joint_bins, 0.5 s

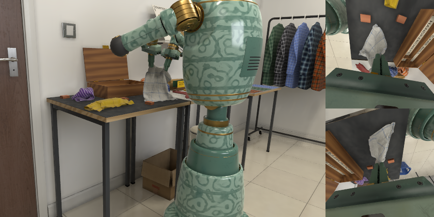R joints 48 28 -42 117 109 -125 18, 418 -83 989, 5 38 -92, -100 0 -5, 2. L joints 67 25 -63 119 106 -125 34, 419 45 1015, 19 -20 -96, 98 1 19, 2. Torso joints 358. Base. Camera -597 1108 1094, 64 -74 -22, -75 -66 4

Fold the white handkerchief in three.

111 124 169 128 134 154 94 7 171 119 123 125 156 114 153 6 129 128 128 128
